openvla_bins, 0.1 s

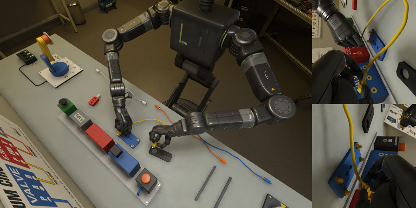R -185 149 812, -43 86 28, 79 51 -36, 2, tips 17 35 106, 18 60 108, 6 45 63, -10 43 55, -22 42 51. L -6 186 713, -44 85 27, 77 52 -37, 3, tips 19 -35 106, 18 -59 108, 6 -45 62, -10 -43 56, -22 -42 51. Base. Camera 796, -1 -57 -82

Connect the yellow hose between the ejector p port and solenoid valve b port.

126 131 126 128 128 128 0 128 129 127 128 127 126 128 128 128 128 128 128 128 128 128 128 128 128 128 128 128 0 128 128 128 128 128 128 128 128 128 128 128 128 128 128 128 128 128 128
